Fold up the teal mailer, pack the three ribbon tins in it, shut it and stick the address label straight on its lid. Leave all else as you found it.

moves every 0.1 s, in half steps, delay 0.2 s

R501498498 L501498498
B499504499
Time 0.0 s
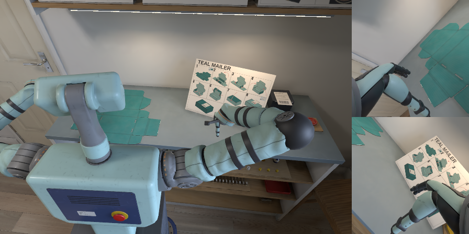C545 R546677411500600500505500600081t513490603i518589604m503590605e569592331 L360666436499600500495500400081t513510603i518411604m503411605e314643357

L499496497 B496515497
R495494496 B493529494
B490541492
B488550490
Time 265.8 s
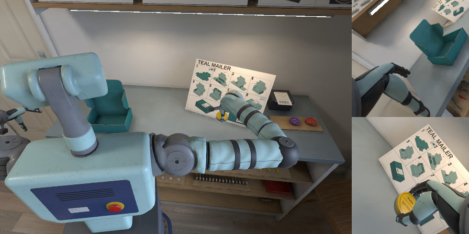C545 R549676431500600500512500599052t513507604i518572605m503572605e576620340 L333663410512595529464532412081t512511603i518411604m503410605e311595314

R403496531502494501500e491526571 Le500498500
R402494534501494503500e485574575
R398496535501492503500
R396496532501492503500
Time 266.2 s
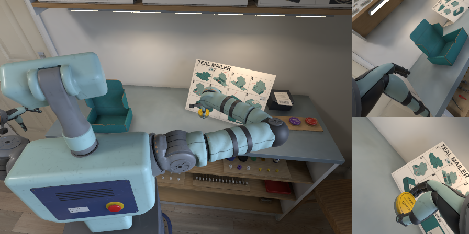C545 R527676438500600500507500600052t513507604i518572605m503572605e573624357 L332663410512595529464532412081t512511603i518411604m503410605e311595314

R397496526500492500500
R395496514500492500500
R394496506502492501500
R396498500502492501500
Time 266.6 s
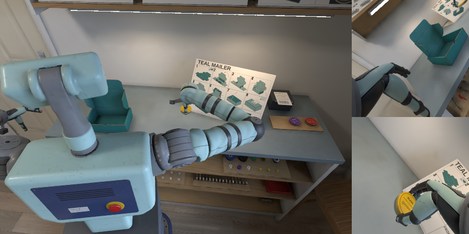C545 R507676443501600499502501600052t513507604i518572605m503572605e567636371 L333663410512595529464532412081t512511603i518411604m503410605e311595314

R395498495501492503500
R395498491499492502500
R397498485500492500500
R400500476500490500500
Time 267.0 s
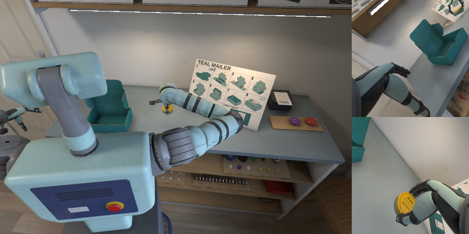C545 R484676443500600500496500600052t513507604i518572605m503572605e554645387 L332663410512595529464532412081t512511603i518411604m503410605e311595314

R402500466499488502500
R403500458501488503500e426524539
R405500457502488501500e421522535
R405500457499488502500e420504537
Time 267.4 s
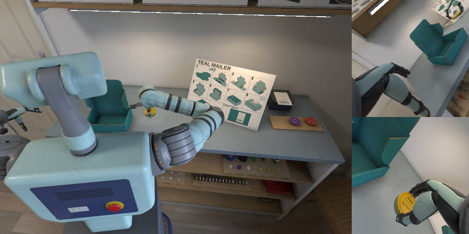C545 R458677436500600500487500599052t513507604i518572605m503572605e534650401 L332663410512595529464532412081t512511603i518411604m503410605e312595314

R402498464499490502500e414492537
R399498478
R397498490499496502500t500518498i499489499m501493498
R398496499499498502500
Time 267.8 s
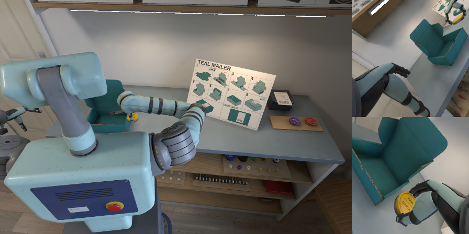C545 R436677429500600500481500598052t513507604i518572605m503572605e514650409 L332663410512595529464532412081t512511603i518411604m503410605e312595314

R398496505
R397496507
R402498517
R410502535
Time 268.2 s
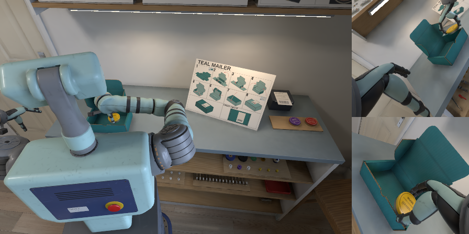C545 R416677429501600500480501598052t513507604i517572605m504572605e497649411 L332663410512595529464532412081t512511603i518411604m503410605e312595314

R424508557
R438512575
R459510570
R485504539
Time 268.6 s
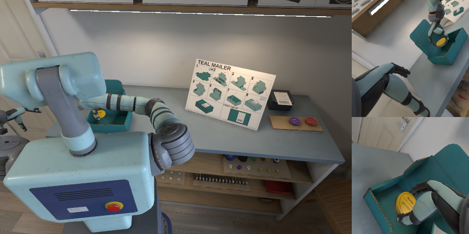C545 R395680440501600499480501598052t513507604i517572605m504572605e473644408 L332663410512595529464532412081t512511603i518411604m503410605e312594314

hold
hold
hold
R503496499502500501500
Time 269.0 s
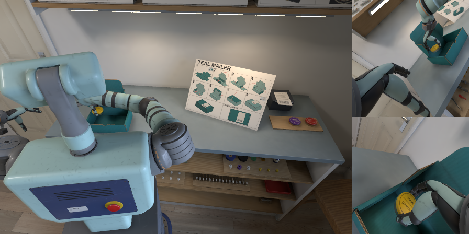C545 R392681445500600500480500598052t513507604i517572605m504572605e471643408 L332663410512595529464532412081t512511603i518411604m503410605e312594313

R502498501
R498514499
R496536500
R498566499
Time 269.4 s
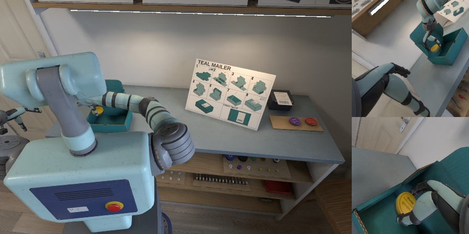C545 R392681446500600500480500598052t513507604i517572605m504572605e471643408 L332663410512595529464532412081t512511603i518411604m503410605e312595313

R503588499
R503570499
R503538497
R503516497
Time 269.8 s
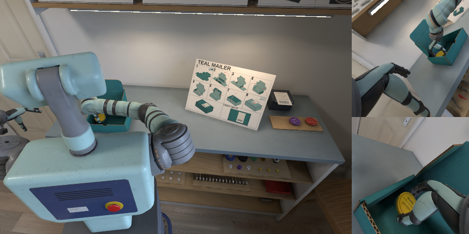C545 R391697446500600500480500598052t513507604i517572605m504572605e469648405 L332663410512595529464532412081t512511603i518411604m503410605e312594314

hold
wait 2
R503496499t501510499i500494500m500496499
R503494499t500501500i500499500m500499500
R503492499t500499500i500501500m500501500
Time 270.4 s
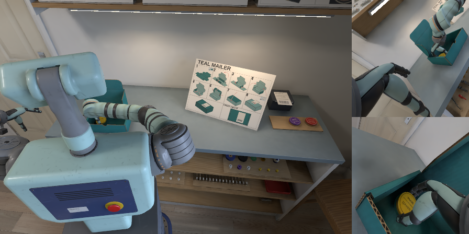C545 R391700446500600500480500598052t513507604i517572605m504572604e469650403 L332663410512595529464532412081t512511603i518411604m503410605e312595314

R503484497t500499500i500502500m500502500
R506448489t500499500i500502500m500503500e507478515
R512412479t500498500i500503500m500503500
R527410457t500493500i500506500m500506500
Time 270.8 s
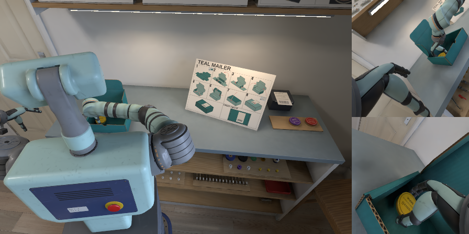C545 R392695445500600500480499598056t513505604i518574605m504574604e470649405 L332663410512595529464532412081t512511603i518411604m503410605e312595313

R541424436
R561442433499500497500t500496500m500504501
R581458442i500501500
R597476463e581510511
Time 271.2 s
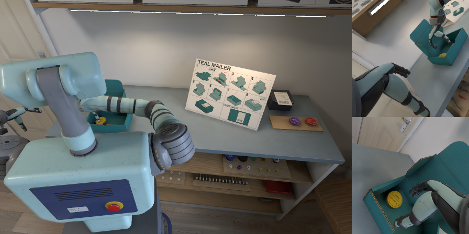C545 R398681436499600501480499598067t513499604i518579605m504579605e477648408 L332663410512595529464532412081t512511603i518411604m503410605e312595313

R607490482
R612498490
R612500492
R612498497
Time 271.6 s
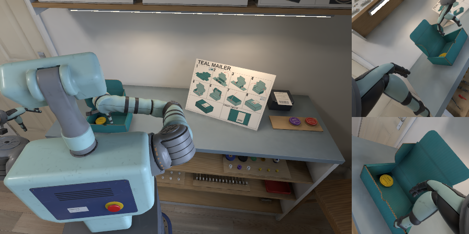C545 R423677429499600501480499598068t513499604i518580605m504580606e501651410 L332663410512595529464532412081t512511603i518411604m503410605e312595314

R611496505499504497500
R610496519499508497500
R607496533498510499500
R603496540498510499500
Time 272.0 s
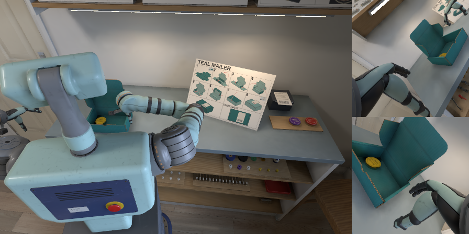C545 R446676431500600501483499598068t513499604i518580605m504580606e523651406 L332663410512595529464532412081t512511603i518411604m503410605e312595313

R604496541501512498500
R606496535501512498500e574490455
R607494529500512500500
R608494519500510500500
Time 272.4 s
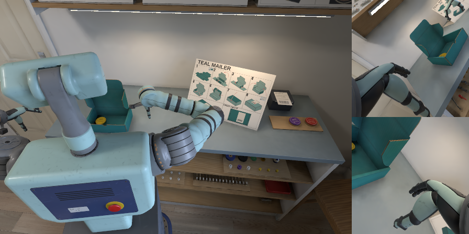C545 R466676439500600500490500599068t513499604i518580605m504580606e538649400 L332663410512595529464532412081t512511603i518411604m503410605e312595314

R610496508501508498500
R610496502501508498500
R610496498500508500500
R609496493500508500500
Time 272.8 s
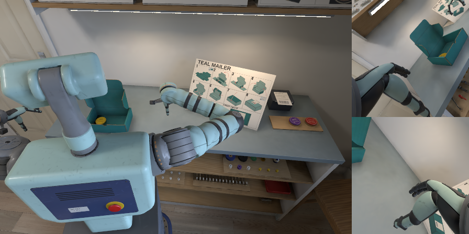C545 R493675444500600500497500600068t513499604i518580605m504580606e558642383 L332663410512595529464532412081t512511603i518411604m503410605e312595313

R609498487500508500500
R609498476500508500500e546444417
R606498467501508498500
R605498464501508498500
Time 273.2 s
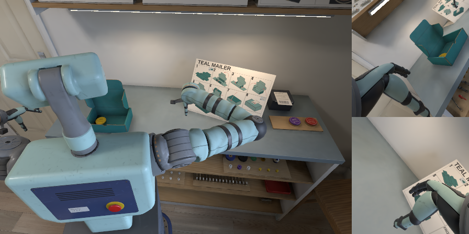C545 R514675442499600500502500600068t513499604i518580605m504580606e568634371 L332663410512595529464532412081t512511603i518411604m503410605e312595314

R603496463500508500500
R582498468498506499500e498400452
R565498475498506499500e508496450
R567498476500508500500e513550441
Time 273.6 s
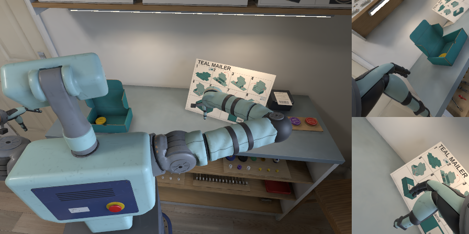C545 R538675435500600500508500600068t513499604i518580605m504580606e573609351 L333663410512595529464532412081t512511603i518411604m503410605e312595314

R583498471500512500500e510550433
R600498466498520499500
R607496465499524497500
R605496464501526498500
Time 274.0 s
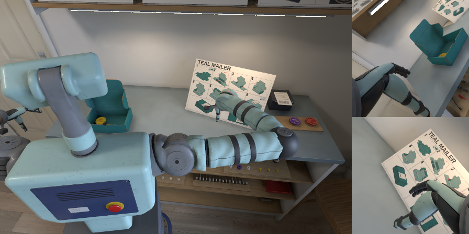C545 R555675429499600500517500598068t513499604i518580605m504580606e576619337 L333663410512595529464532412081t512511603i518411604m503410605e312595314

R604496466501526498500
R604496466498526499500
R604496466498528499500
R601498469498526499500
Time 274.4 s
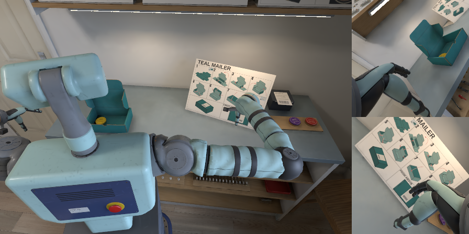C545 R576674423500600501533499594068t513499604i518580605m504580606e576624328 L333663410512595529464532412081t512511603i518411604m503410605e312595314

R568498478499518497500
R525500490501508498500
hold
hold
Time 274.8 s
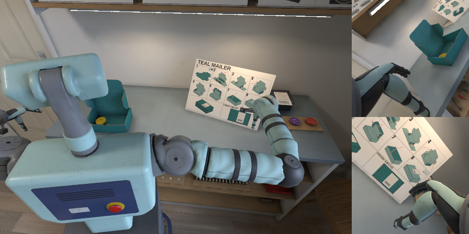C545 R594674418500600500547500588068t513499604i518580605m504580606e575626324 L333663410512595529464532412081t512511603i518411604m503410605e312595314

hold
hold
B500498500
B498490500
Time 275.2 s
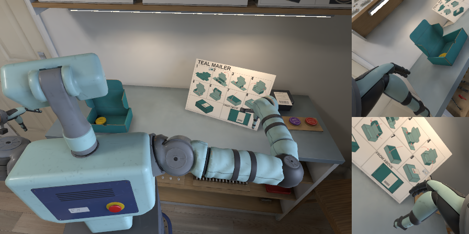C545 R594674418500600500548500588068t513499604i518580605m504580606e575627324 L333663410512595529464532412081t512511603i518411604m503410605e312595314

B496477501
B494464501
B491454501
B490446501
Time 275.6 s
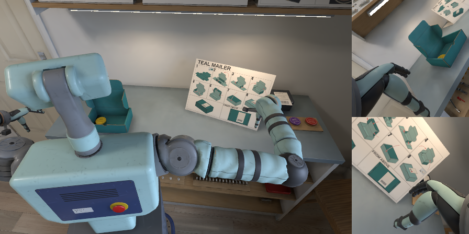C545 R601673418501600500547499588068t513499604i518580605m504580606e585627324 L340664409513595529465532412081t512511603i518411604m503410605e321595313

B489441501
B489441500
R496494499 B490444500
B491451501
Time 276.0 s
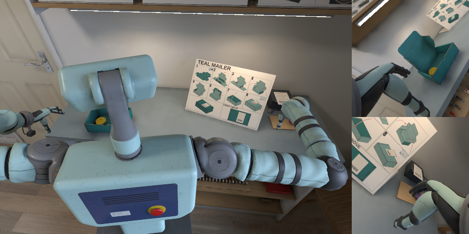C545 R628675416500600500547500588068t513499604i518580605m504580606e610627322 L368662407511595529464532412081t512511603i518411604m503410605e346595310

B493459501
B495470500
B497484500
hold
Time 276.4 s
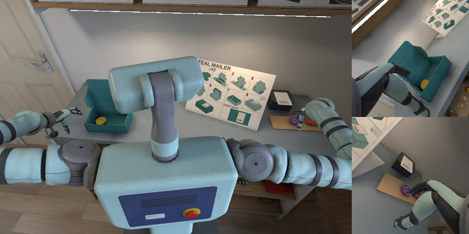C545 R646675415500600500547500588068t513499604i518580605m504580606e625627321 L385662405511595529464532412081t512511603i518411604m503410605e362595309

hold
hold
hold
hold
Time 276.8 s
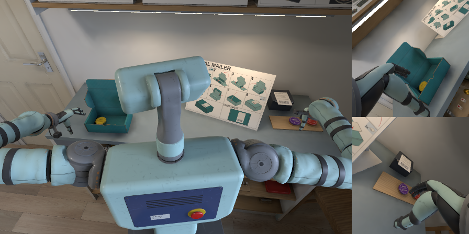C545 R646674415501600500547499588068t513499604i518580605m504580606e629627320 L385663405512595529465532412081t512511603i518411604m503410605e366595309

hold
hold
hold
hold
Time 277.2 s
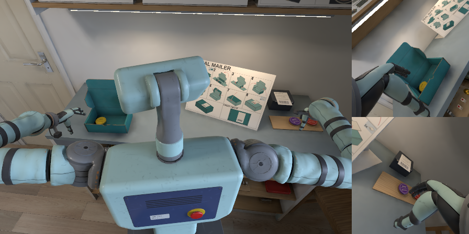C545 R648674415500600500547500588068t513499604i518580605m504580606e629627321 L387663405511595529465532412081t512511603i518411604m503410605e366595309

R515500533t500499500i500501500m500501500
R535504566
R543504580
R543506580
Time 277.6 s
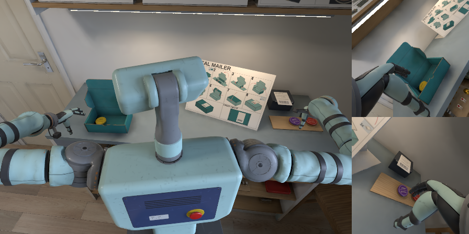C545 R651675422500600500547500588070t513499604i518580605m504581606e630625329 L386663405512595530465532412081t512511603i518411604m503410605e366595309

R543514573e492522585
R538528565
R523554547
R510568525
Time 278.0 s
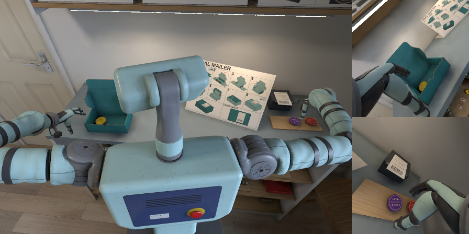C545 R659679437500600499547501588070t513498604i518581605m504581606e629625343 L386663405512595529465531412081t512511603i518411604m503410605e366595309

R503546510
R500514500501500498500
hold
hold
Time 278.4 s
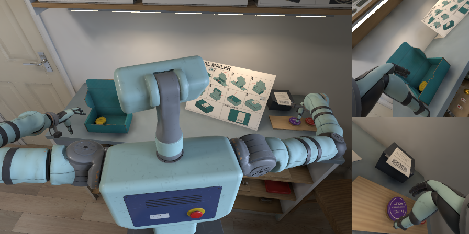C545 R661690442500600500547500588070t513498604i518581605m504581606e626637353 L386663405512595529465532412081t512511603i518411604m503410605e366595309

R498518499
R497540501
R500542500
R501534498
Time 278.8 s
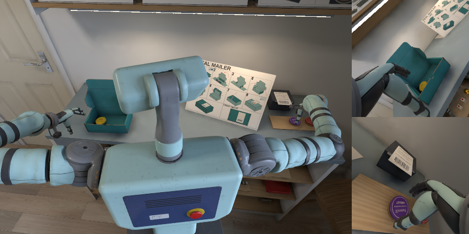C545 R661694442500600500547500588070t513498604i518581605m504581606e625639353 L386663405512595529465532412081t512511603i518411604m503410605e366595309

R499516497
hold
R499496497
hold
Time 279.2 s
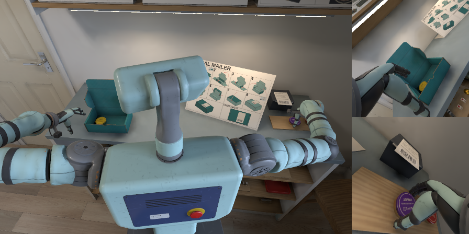C545 R661699442500600500547500588070t513498604i518581605m504581606e624642354 L386663405512595529465532412081t512511603i518411604m503410605e366595309

Rt500503500i500497500m500498500
Rt500506500i500494500m500495500
hold
Rt500505500i500494500m500495500
Rt500505500i500494500m500495500
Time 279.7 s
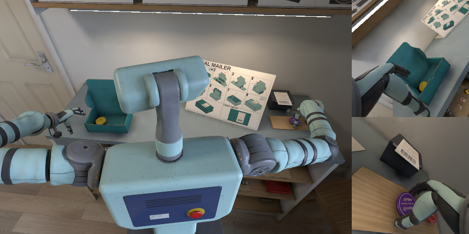C545 R661699442500600500547500588061t513503604i518576605m504577605e624642354 L386663405512595529465532412081t512511603i518411604m503410605e366595309

Rt500505500i500494500m500495500
Rt500501500i500499500m500495500
Rm500495500
Rt500504500i500498500m500499499
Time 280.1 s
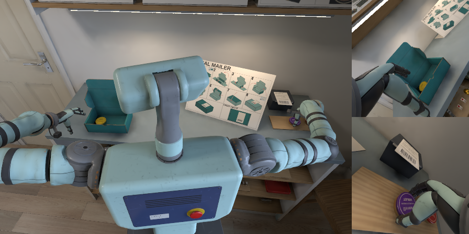C545 R661699442500600500547500588055t513505604i518572605m504572606e624642354 L386663405512595529465532412081t512511603i518411604m503410605e366595309

Rt500511500i500493500m500498499
Rt501518499i500489500m500497499
Rt501519498i500489499m500495499
Ri499488499m500494499
Ri499488499
hold
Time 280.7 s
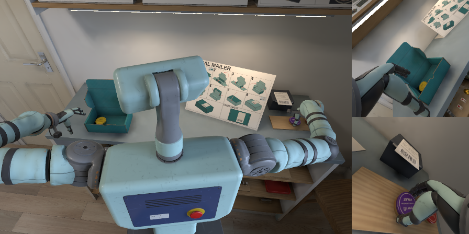C545 R661699442500600500547500588052t513507604i518571605m504572605e624642354 L386663405512595529465532412081t512511603i518411604m503410605e366595309

hold
R499490497
R499458497
R499422497
R493408489
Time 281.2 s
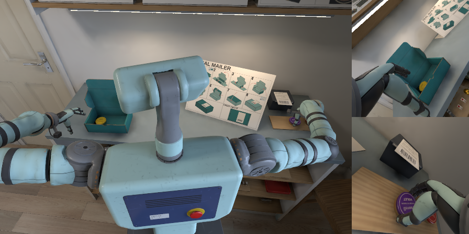C545 R661699442500600500547500588052t513507604i518571605m503572605e624642354 L386663405512595529465532412081t512511603i518411604m503410605e366595309

R489410477
R479430454
R467454434
R456474424e508456420 Le500500500
